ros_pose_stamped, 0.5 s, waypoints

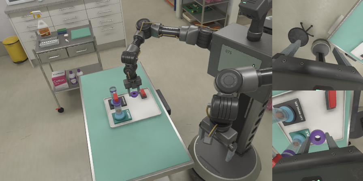R 469 -485 145, -1 1 -100, -93 36 1, 51. L 590 228 436, 0 0 -100, 0 -100 0, 110. Base. Camera 1049 476 1154, -40 -64 -66, -80 59 -9
right_pose: {position: {x: 0.4692, y: -0.4852, z: 0.1453}, orientation: {x: 0.568, y: -0.823, z: -0.004, w: 0.001}}
right_gripper: {position: 0.0507}
left_pose: {position: {x: 0.5900, y: 0.2276, z: 0.4360}, orientation: {x: -1.000, y: 0.001, z: 0.000, w: 0.000}}
left_gripper: {position: 0.1100}
base: {forward: 0.0000, left: 0.0000, turn_left: 0.000}

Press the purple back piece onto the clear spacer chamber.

right_pose: {position: {x: 0.5304, y: -0.5798, z: 0.1950}, orientation: {x: 0.567, y: -0.824, z: -0.001, w: 0.001}}
right_gripper: {position: 0.0407}
left_pose: {position: {x: 0.5902, y: 0.2275, z: 0.4365}, orientation: {x: -1.000, y: 0.000, z: 0.000, w: 0.000}}
